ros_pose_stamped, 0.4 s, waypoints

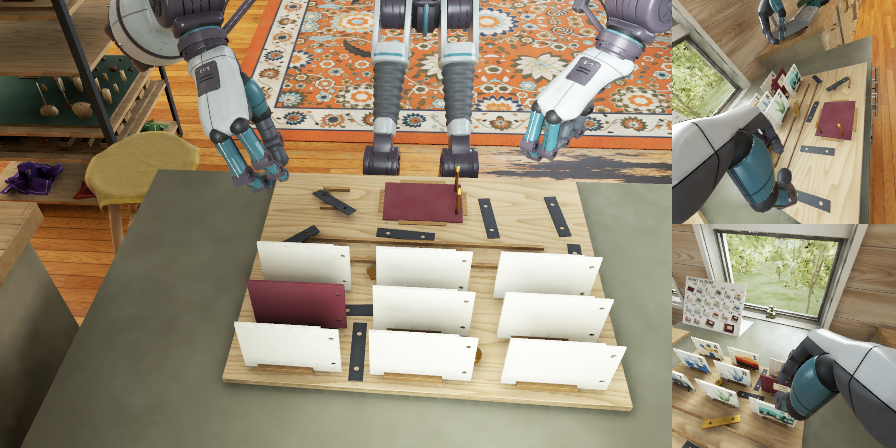R 796 -210 251, -1 44 -90, 100 0 -1, 15, tips 22 40 152, 30 73 153, 6 76 154. L 629 194 155, 0 1 -100, -70 72 0, 16, tips 24 -31 133, 26 -81 135, 9 -54 93. Base. Camera 1431 -30 772, -71 -11 -70, -11 99 -5
right_pose: {position: {x: 0.7956, y: -0.2103, z: 0.2513}, orientation: {x: -0.690, y: -0.688, z: -0.157, w: 0.161}}
right_gripper: {position: 0.0146}
right_thumb: {thumb_x: 0.0222, thumb_y: 0.0400, thumb_z: 0.1518}
right_index: {index_x: 0.0297, index_y: 0.0735, index_z: 0.1534}
right_middle: {middle_x: 0.0060, middle_y: 0.0764, middle_z: 0.1536}
left_pose: {position: {x: 0.6292, y: 0.1941, z: 0.1554}, orientation: {x: -0.375, y: 0.927, z: 0.003, w: 0.003}}
left_gripper: {position: 0.0164}
left_thumb: {thumb_x: 0.0240, thumb_y: -0.0310, thumb_z: 0.1332}
left_index: {index_x: 0.0258, index_y: -0.0811, index_z: 0.1350}
left_middle: {middle_x: 0.0090, middle_y: -0.0545, middle_z: 0.0927}
base: {forward: 0.0000, left: 0.0000, turn_left: 0.000}

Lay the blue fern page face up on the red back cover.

right_pose: {position: {x: 0.8524, y: -0.1187, z: 0.2050}, orientation: {x: -0.665, y: -0.660, z: -0.249, w: 0.248}}
right_gripper: {position: 0.0196}
right_thumb: {thumb_x: 0.0209, thumb_y: 0.0377, thumb_z: 0.1525}
right_index: {index_x: 0.0297, index_y: 0.0783, index_z: 0.1541}
right_middle: {middle_x: 0.0059, middle_y: 0.0783, middle_z: 0.1542}
left_pose: {position: {x: 0.6214, y: 0.2214, z: 0.0874}, orientation: {x: -0.156, y: 0.988, z: 0.004, w: -0.003}}
left_gripper: {position: 0.0132}
left_thumb: {thumb_x: 0.0240, thumb_y: -0.0344, thumb_z: 0.1331}
left_index: {index_x: 0.0259, index_y: -0.0818, index_z: 0.1350}
left_middle: {middle_x: 0.0082, middle_y: -0.0545, middle_z: 0.0928}
base: {forward: 0.0002, left: 0.0001, turn_left: 0.000}
